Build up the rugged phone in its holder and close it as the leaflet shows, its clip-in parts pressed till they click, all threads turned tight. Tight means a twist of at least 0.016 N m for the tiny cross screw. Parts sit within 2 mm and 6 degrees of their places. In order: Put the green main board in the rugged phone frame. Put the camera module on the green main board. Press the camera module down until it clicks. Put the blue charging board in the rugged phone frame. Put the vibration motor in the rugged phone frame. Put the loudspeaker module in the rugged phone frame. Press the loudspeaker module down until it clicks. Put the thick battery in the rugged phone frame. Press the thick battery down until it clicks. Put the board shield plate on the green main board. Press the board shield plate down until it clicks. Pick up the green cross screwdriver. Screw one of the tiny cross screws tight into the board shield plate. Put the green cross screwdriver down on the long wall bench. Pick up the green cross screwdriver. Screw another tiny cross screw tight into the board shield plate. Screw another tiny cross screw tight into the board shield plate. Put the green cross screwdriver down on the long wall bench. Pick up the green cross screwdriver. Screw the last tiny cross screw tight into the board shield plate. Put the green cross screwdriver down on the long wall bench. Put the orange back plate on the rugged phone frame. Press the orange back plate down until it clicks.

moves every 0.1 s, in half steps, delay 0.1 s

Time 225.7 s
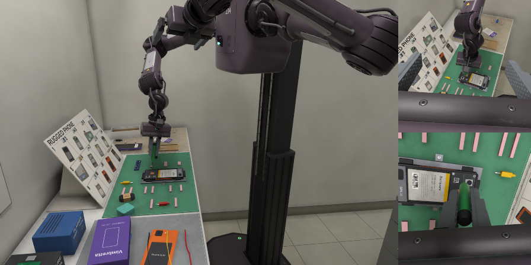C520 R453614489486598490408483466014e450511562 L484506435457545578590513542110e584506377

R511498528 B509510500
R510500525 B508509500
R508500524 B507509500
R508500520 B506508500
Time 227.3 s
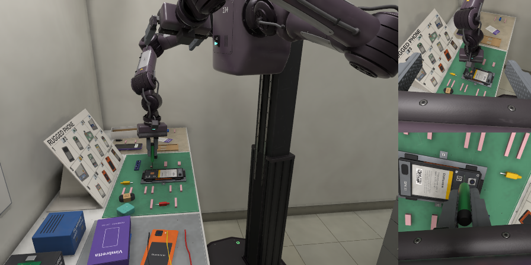C520 R452614488498600498409497458014e447510555 L481506428457545578590513542110e581506369

R514522509504480495500
R508518507
R504508506
hold
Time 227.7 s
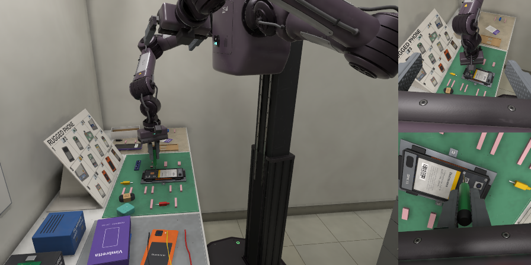C520 R454618489500600500414500450014e447511553 L481506428457545578590513542110e581506369

hold
hold
hold
hold
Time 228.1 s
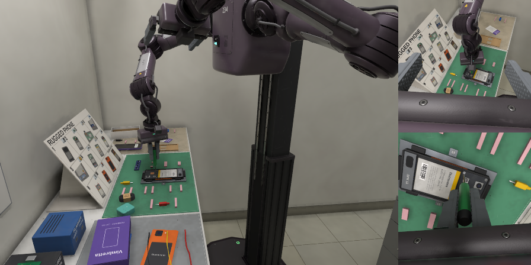C520 R454618489500600500413500450014e447511553 L481506428457545578590513542110e581506369

R500498500
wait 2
R501500503
hold
R503500503500502500500
R503502503500514500500
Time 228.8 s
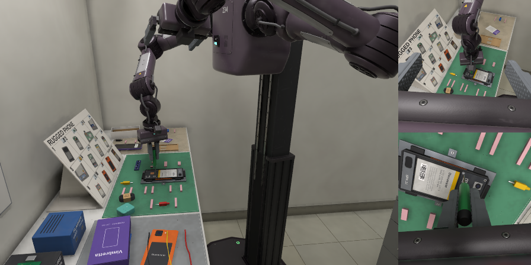C520 R454618489500600500413500450014e447511553 L481506428457545578590513542110e581506369

R502504505500528500500
R502502505500526500500
R505500504499516502500
R503502503499508502500
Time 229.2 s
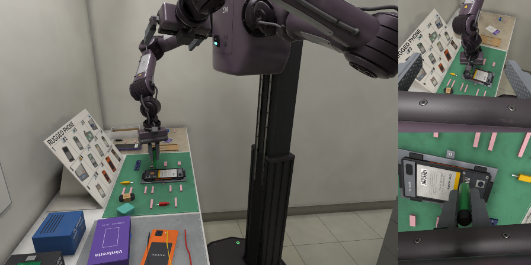C520 R454619490500600500407500464014e448513554 L481506428457545578590513542110e581506369

R501506503
R501506503
R502506501
R501506503
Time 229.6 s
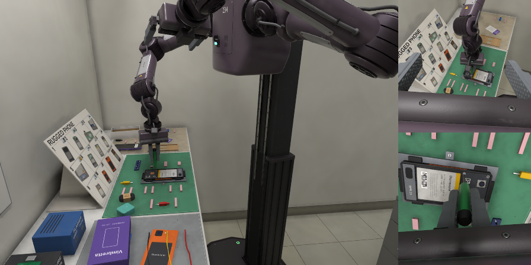C520 R455620490500600500406500467014e448514554 L481506428457545578590513542110e581506369

R501506503
R501506503
R502504505498502499500
R502502505498516499500
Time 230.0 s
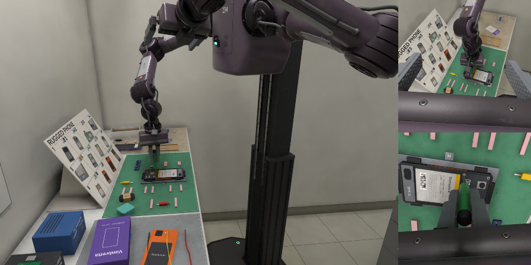C520 R454622490500600500406500467014e449514554 L481506428457545578590513542110e581506369

R503502503500532500500
R503502503501548498500
R503502503501560498500
R505502504500578500500
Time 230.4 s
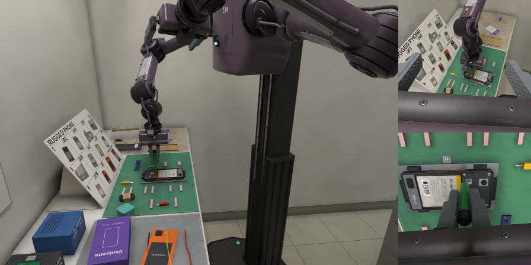C520 R455622490500600500400500495014e450517555 L481506428457545578590513542110e581506369

R506502502500592500500
R505502504498598499500
R506502502498600499500
R506502500500600500500
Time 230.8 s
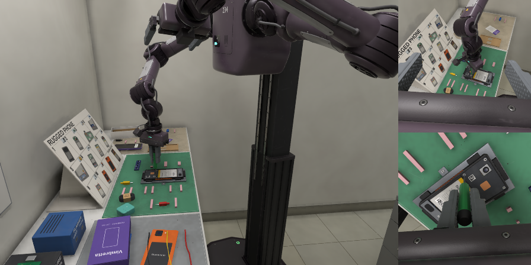C520 R455622490500600499420500560014e453522558 L481506428457545578590513542110e581506369

R506502500500600500500
R506502500500600500500
R502502501499600497500
R502502501499600497500
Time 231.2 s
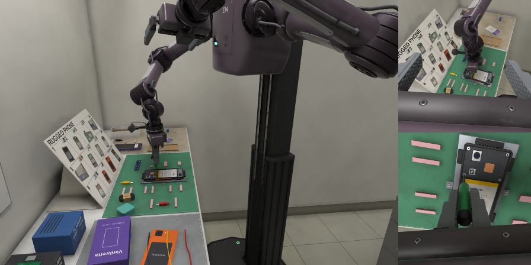C520 R456622489499600500484500599014e457528559 L481506428457545578590513542110e581506369

R503502499500600500500
R503502499500600500500
R501502498500600500500e513518499
R500502500500600500500
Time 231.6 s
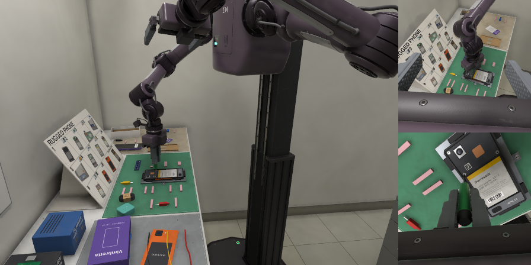C520 R456622488500600500549500587014e460532560 L481506428457545578590513542110e581506369

R499502502498594499500
R501494503498558499500
R501486503e491490496
R499488502501488498500e478476492
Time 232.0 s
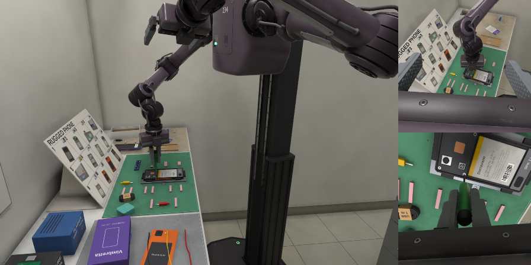C520 R456621488500600500591501541014e462534560 L481506428457545578590513542110e581506369

R501494503500468500500e481480493
R504496501500452500500
R503496503500444500500
R503498503500450500500
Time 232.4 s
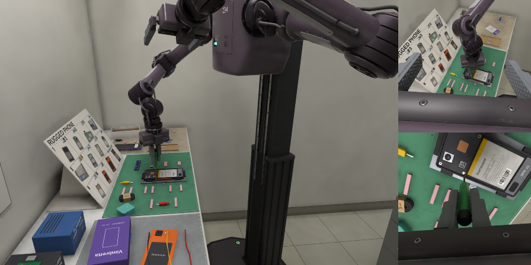C520 R456620488500600500576500565014e459530559 L481506428457545578590513542110e581506369

R503498503500456500500
R500498504500452500500
R500498504500444500500
R502498507498450499500
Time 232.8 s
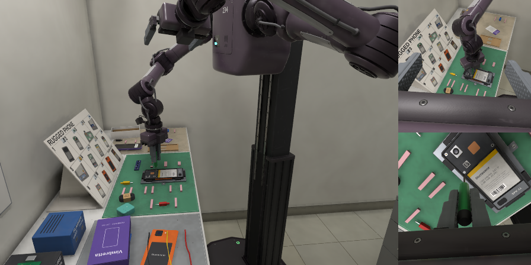C520 R456620488500600500546500589014e457528559 L481506428457545578590513542110e581506369

R502496505498458499500
R502498505499452502500
R502498505499444502500
R500498504500448500500
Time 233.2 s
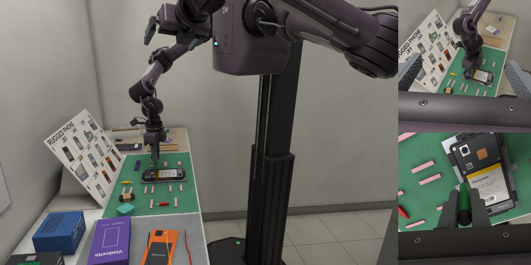C520 R456619489500600500509500600014e456526559 L481506428457545578590513542110e581506369

R501498503500456500500
R501498503500452500500
R500498504500444500500
R499496504500450500500
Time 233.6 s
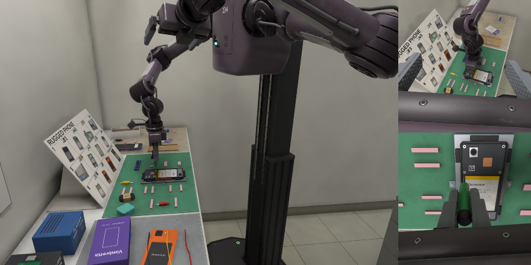C520 R456619489500600500470500595014e454523559 L481506428457545578590513542110e581506369

R500496504500458500500
R500498504500452500500
R499498504500444500500
R501498503500448500500
